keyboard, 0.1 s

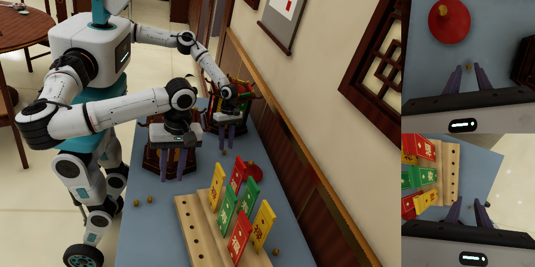R 0 562 578, 0 100 0, -97 0 -24, 35. L 235 786 1041, 11 97 -23, -90 0 -44, 36. Base. Camera 834, 8 57 82, 99 -15 0

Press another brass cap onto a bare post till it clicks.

L> f8
